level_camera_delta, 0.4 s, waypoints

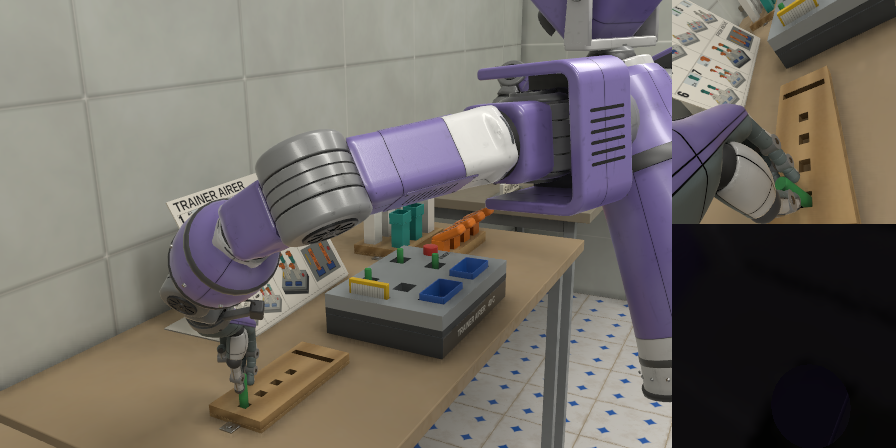R 347 321 1496, 0 100 0, -60 0 -80, 62, tips 15 8 125, 24 85 126, 6 85 126, -10 40 66. L -160 499 933, 0 100 0, -17 0 -99, 7, tips 15 -36 125, 24 -58 126, 6 -58 125, -10 -40 66. Base. Camera 563, -1 27 96, 100 4 0

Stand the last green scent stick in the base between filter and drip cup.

R499501500500500500501t500500500i500500500m500500500r500500499 L500475500500500500493t502483493i498510496m500508496r500500496 B500500500
